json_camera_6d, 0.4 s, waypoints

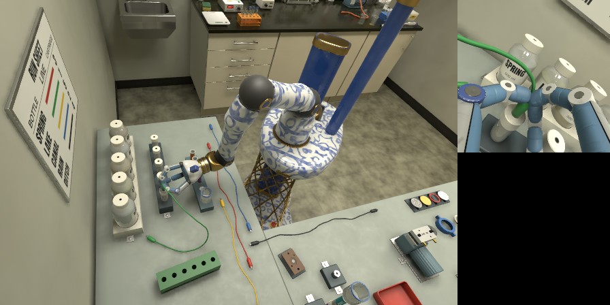R -236 108 886, -88 37 -30, -47 -73 50, 0, tips 0 -12 132, 1 0 132, -7 6 131. Base. Camera 1706, 13 -66 -74
{"arm": {"position": [-0.236, 0.108, 0.886], "rotation": [0.034, -0.580, -0.814, -0.473, -0.726, 0.499], "gripper": 0.000, "thumb": [0.000, -0.012, 0.132], "index": [0.001, 0.000, 0.132], "middle": [-0.007, 0.006, 0.131]}, "base": [0.000, 0.000, 0.000]}

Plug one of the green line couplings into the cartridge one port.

{"arm": {"position": [-0.237, 0.108, 0.886], "rotation": [0.032, -0.576, -0.817, -0.472, -0.729, 0.496], "gripper": 0.020, "thumb": [0.000, 0.008, 0.115], "index": [-0.025, -0.015, 0.100], "middle": [0.015, -0.009, 0.106]}, "base": [0.000, 0.000, 0.000]}
